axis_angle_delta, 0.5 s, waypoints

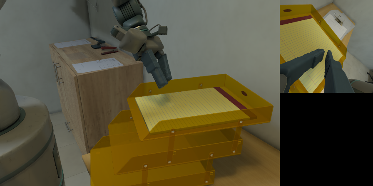R 483 -62 280, 7 -69 -72, -93 -32 21, 8. Camera 143 -607 546, 40 82 -42, 89 -46 -4

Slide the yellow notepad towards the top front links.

position: -0.8 1.9 -2.0; rotation: -0.31 0.44 0.84 40.9; gripper: 0.0
